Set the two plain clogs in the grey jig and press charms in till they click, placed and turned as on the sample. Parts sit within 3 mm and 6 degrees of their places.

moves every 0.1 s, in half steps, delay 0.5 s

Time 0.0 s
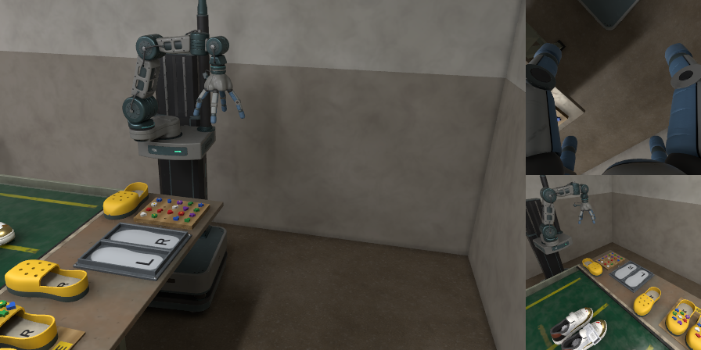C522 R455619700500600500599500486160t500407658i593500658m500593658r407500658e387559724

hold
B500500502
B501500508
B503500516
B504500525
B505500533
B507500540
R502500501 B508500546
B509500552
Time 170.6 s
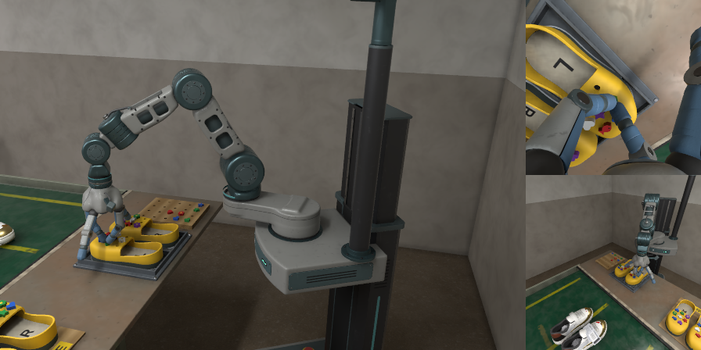C522 R391666533499600499403499524000t500492657i615500645m500506657r385500646e451564550

R522476533501498498500t500503497i501500499m500494495r497500498e528488527
R540472567500494500500t500493499i513500492m500506498r487500491
R557484596500490500500t500487500i514500490m500515500r482500487
R565494609500488500500t500487501i514500490m500515501r484500488
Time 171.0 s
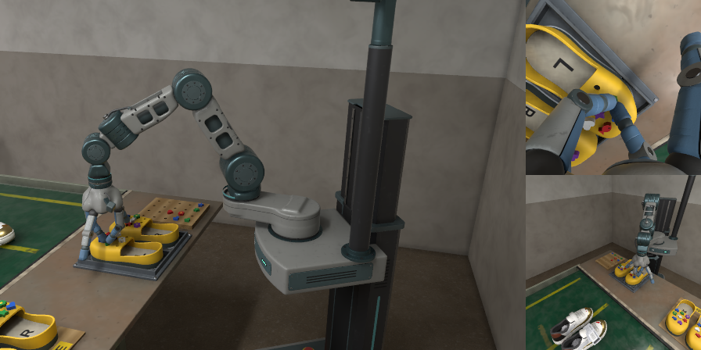C522 R391665533499600499403499524000t500492657i607500651m500506657r393500651e451564550

R571500615501486498500i509500492
R572500618501484498500i507500494
R572502618501484498500
R572502618500484500500
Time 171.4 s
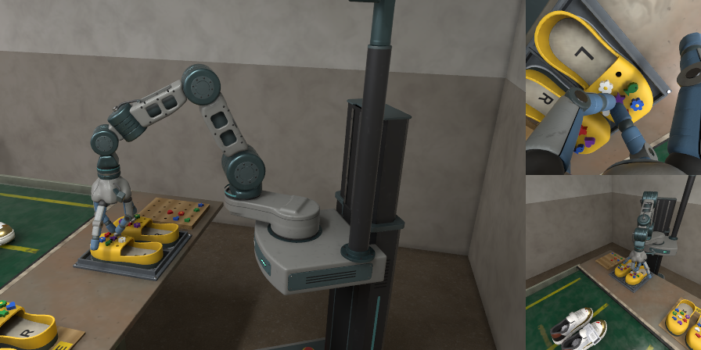C522 R397661542500600500402500521000t500489656i611500649m500508656r389500648e457562555

R572500618501484498500
R572500618501484498500
R570500617501484498500
R572500618501484498500
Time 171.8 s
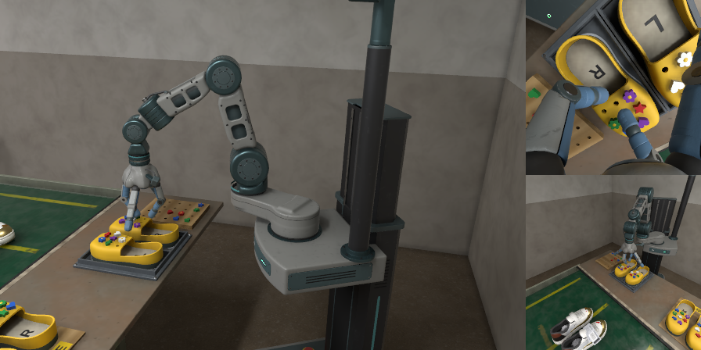C522 R412661567500600500400500510025t500478657i622500640m500522658r377500639e471558568

R572502618501486498500
R569508611500488500500e536504544
R553540587500490500500e510508547
R534570558503492499500
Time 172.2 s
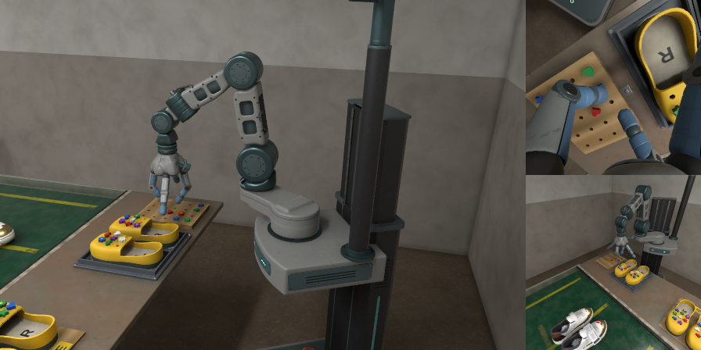C522 R427661592500600500400500498025t500478657i624500639m500522658r376500639e484556578

R514570526503496499500
R505550508
R501526498
hold
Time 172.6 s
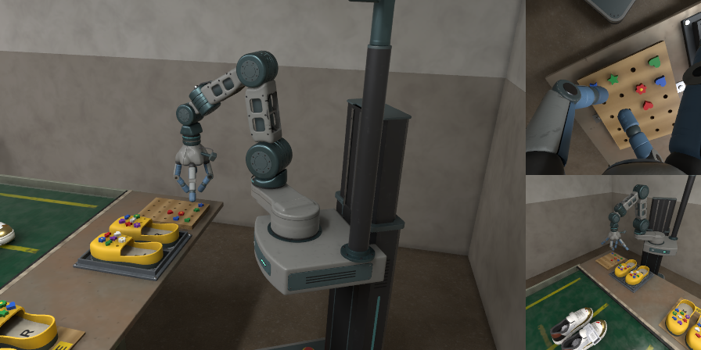C522 R442663616500600499401500488025t500478657i624500639m500522658r376500638e494557587

hold
R500500500
hold
R500508500
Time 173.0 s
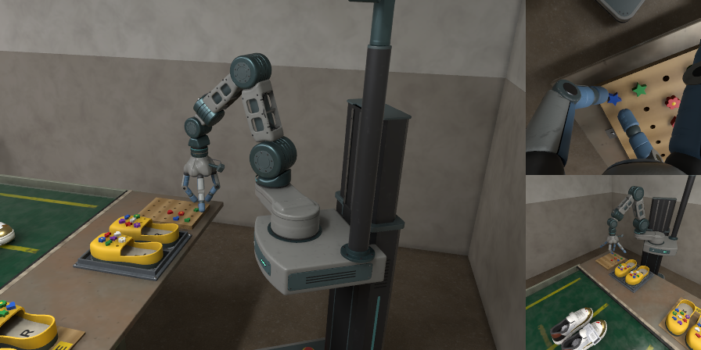C522 R445676621500600500401500485025t500478657i624500639m500522658r376500638e489559594

R500514500
R500516500
R498514499
R500508500
hold
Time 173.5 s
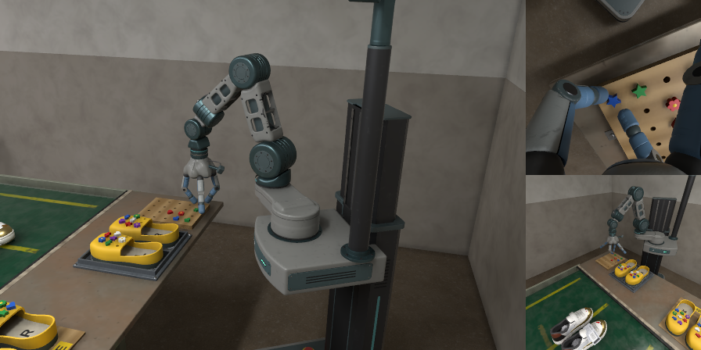C522 R445676621500600500401500485025t500478657i624500639m500522658r376500638e488559594

Rt500505500m500495500
hold
Rt500505500
Rt500505500m500495500
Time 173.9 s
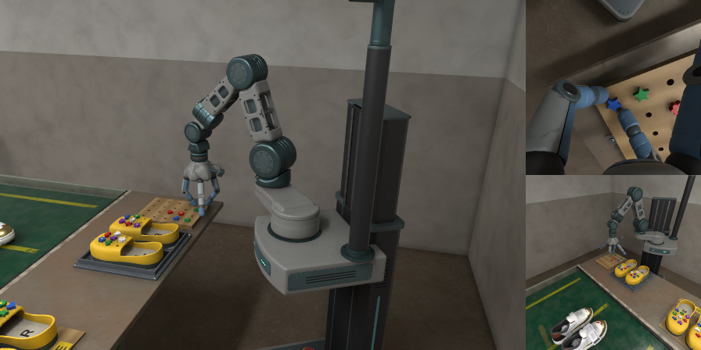C522 R445679621500600500401500485025t500478657i624500639m500522657r376500638e486560596

Rt500501499m500497499
Ri498500501r502500501
R500504500i498500502r502500502
R500500500i497500503r503500503
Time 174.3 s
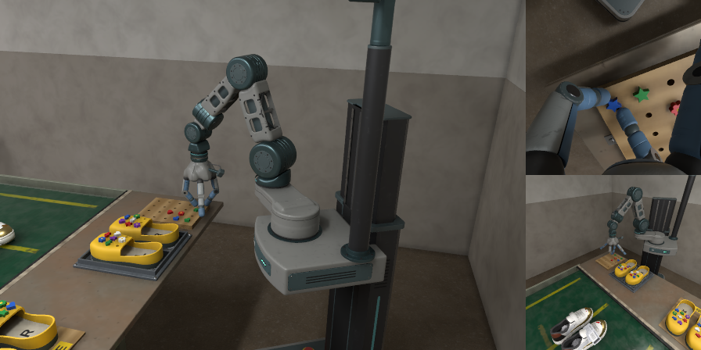C522 R445679621500600500401500485018t500482657i624500639m500519658r376500638e486560596

Ri496500504r504500504
Ri497500502r503500502
Rt500502500i499500500r501500500
hold
hold
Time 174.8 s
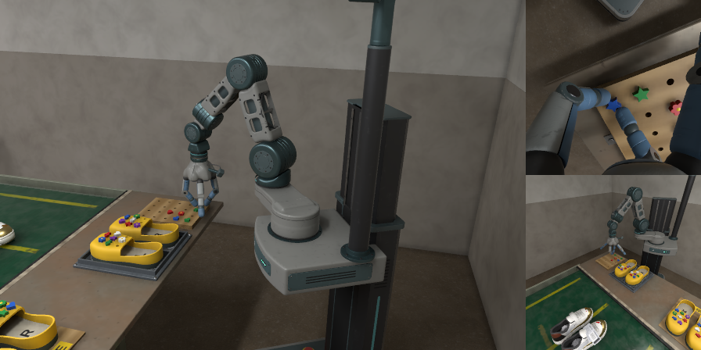C522 R444679621500600500401500485017t500482657i622500640m500518657r378500640e486560596

R501498498
hold
R500496500
R500492500
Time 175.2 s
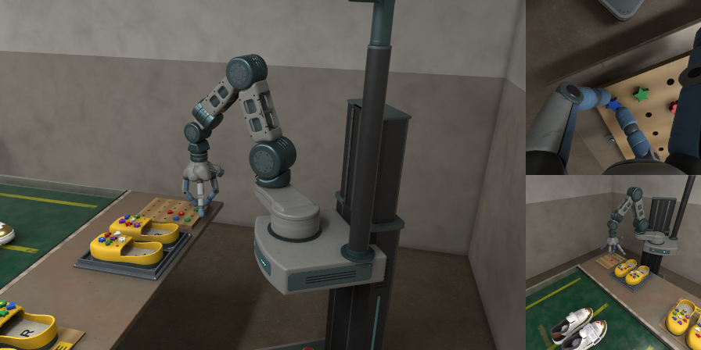C522 R444679621500600500401500485017t500482657i619500642m500518657r380500642e486560596

R500490500
R500488500
R500474500
R499456497
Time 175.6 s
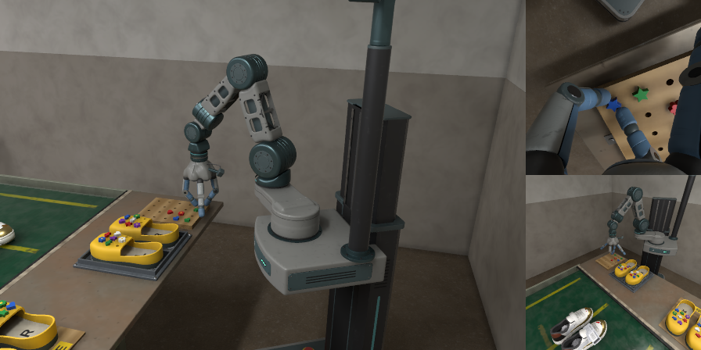C522 R445679621500600500401500485017t500482658i620500642m500518658r380500642e486560595

R491430485500498500500
R480416465498496499500
R461438432498494499500
R444474402500492500500
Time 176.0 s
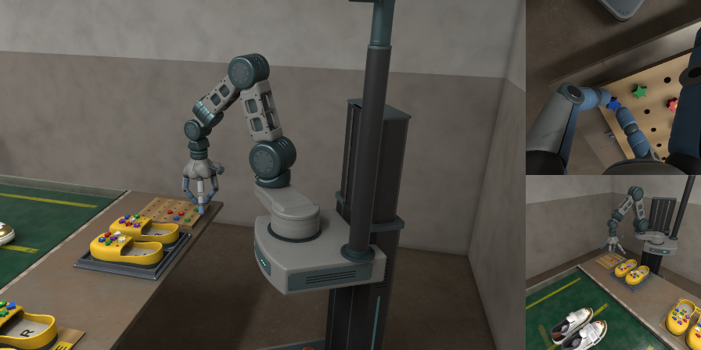C522 R445676621500600500401500485017t500482658i620500642m500518658r380500642e487560595

R433496386501490498500
R433500383498490499500
R435500384498490499500
R435500384500490500500
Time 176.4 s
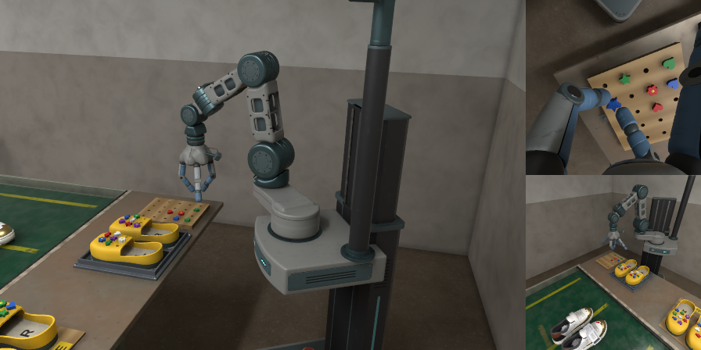C522 R442661616500600500401500483017t500482658i620500642m500518658r380500642e494557589

R435500384499490502500e447504468
R436500385499490502500
R438500386499490502500
R436502385500490500500
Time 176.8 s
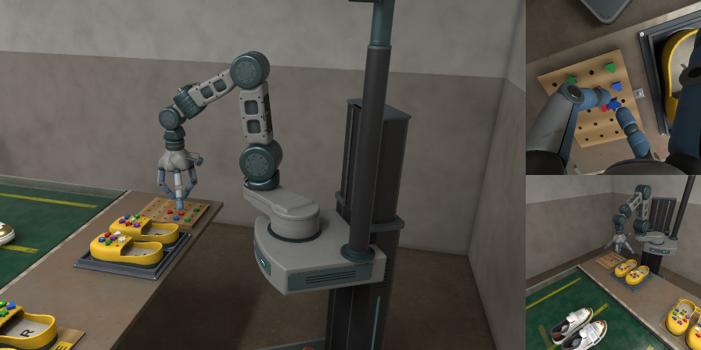C522 R428660592501600500403501477017t500482658i620500642m500518658r380500642e489556580

R439502389498492499500
R446504403497494501500
R465518437499496502500
R482528472
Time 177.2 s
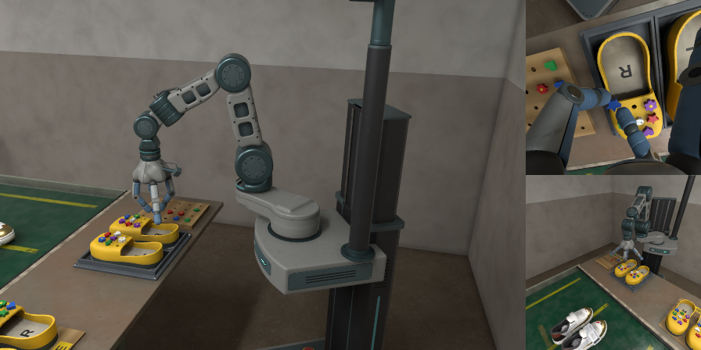C522 R413660565500600500405500469017t500482658i620500642m500518658r380500642e474558570

R494520494
hold
hold
hold
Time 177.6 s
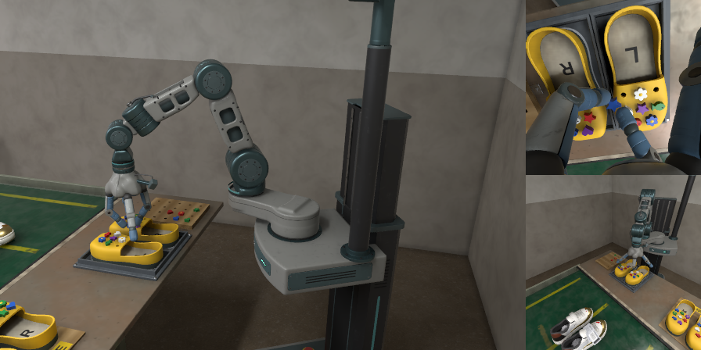C522 R402661546501600500406501465017t500482658i620500642m500518658r380500642e464560561

R501500503500498500500
R502502501500496500500
R502502501
R502504501
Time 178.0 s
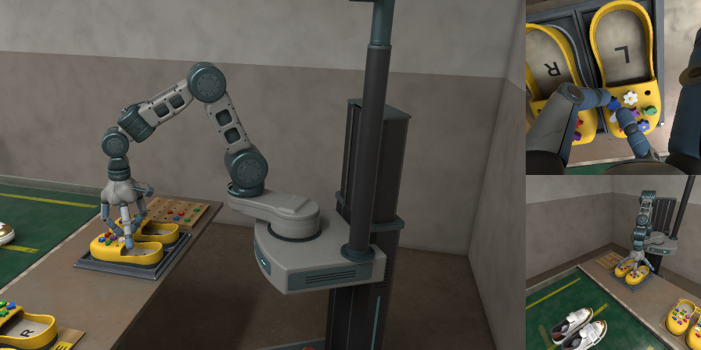C522 R401664544501600500407501464017t500482658i620500642m500518658r380500642e460561559

R502506501
R500506500
R500506500
R500506500m500499499
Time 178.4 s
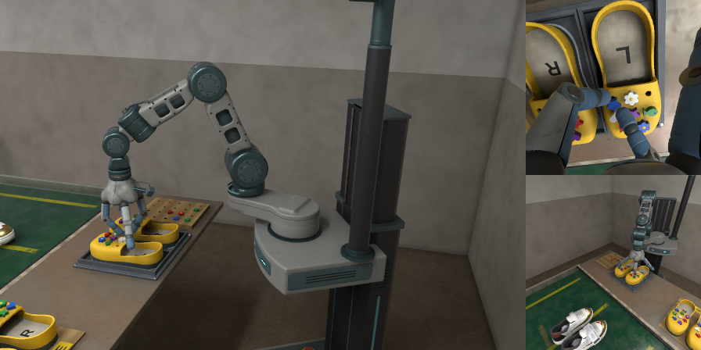C522 R401665544501600500407501463017t500482658i620500642m500518658r380500642e460561559

Rt500501500m500499500
Rt500499500m500501500
Rt500497500m500502500
hold
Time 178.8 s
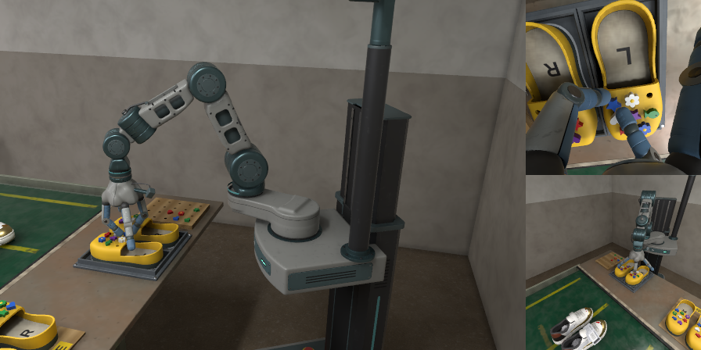C522 R401666544500600500407500463017t500482658i620500642m500518658r380500642e460561559

hold
Ri502500498r498500498
R500496500i503500497r497500497
R500492500t500499500i503500497m500502500r497500497
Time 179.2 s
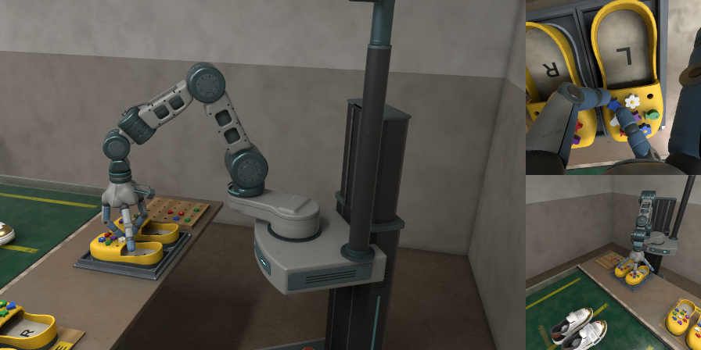C522 R401666544501600500407500463018t500481658i620500642m500519658r380500642e460561559

R499488502
R499488502i502500498r498500498
hold
hold
hold
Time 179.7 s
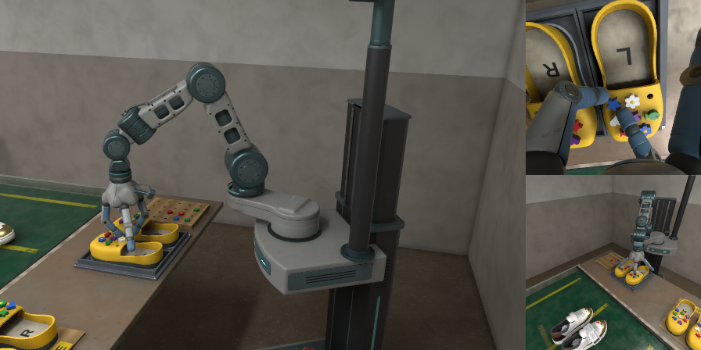C522 R401666544501600500407501463022t500479658i621500641m500520658r379500641e460561559

Rt500506500m500495500
hold
Rt500506500m500495500
Rt500506500m500494500
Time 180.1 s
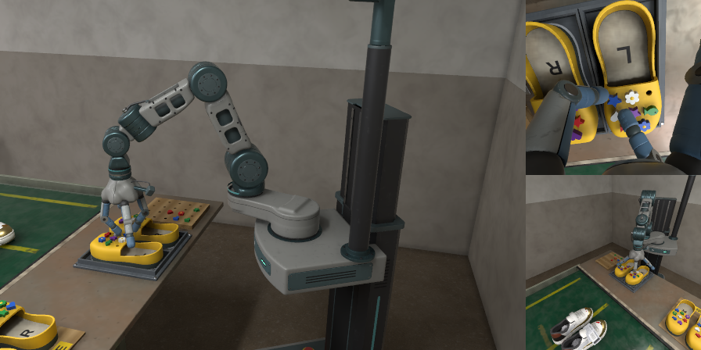C522 R401664544500600500407500463024t500478658i624500638m500522658r376500639e461561559

Rt500506500m500495500
Rt500506500m500494500
Rt500506500m500494500
Rt500505500m500494500
Rm500494500
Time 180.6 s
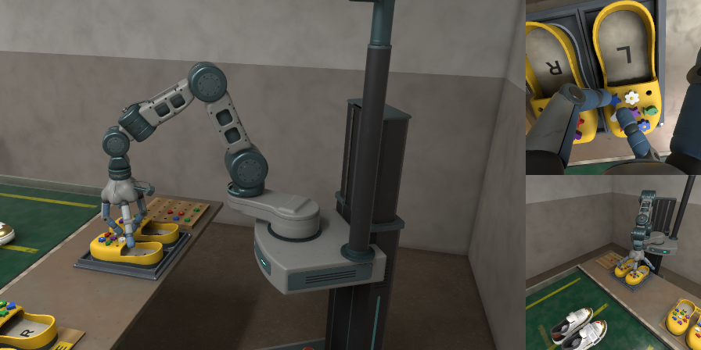C522 R401664544501600500407501463015t500484658i624500638m500518658r376500638e461561559

R498504499t500504498i499500501m500495498
R499510497i496500504m500494497r502500502
R501512498m500496497
R501518498t500507496i496500504m500490495r503500503
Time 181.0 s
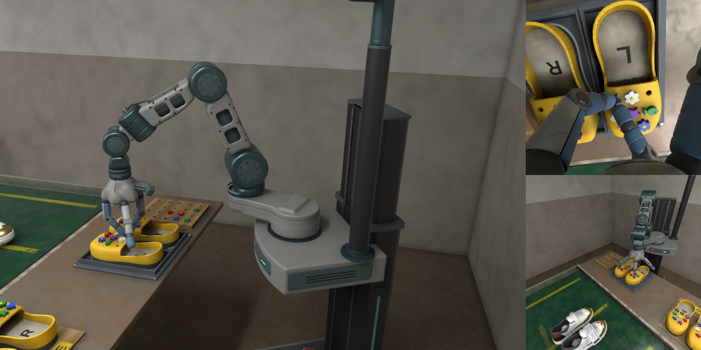C522 R401664544501600500407501463000t500492658i624500638m500510658r376500638e461561559

R500524500t500510495i495500504m500486492r506500505
R500528500i493500505r507500506
Ri493500505r507500506
Ri493500505r507500505
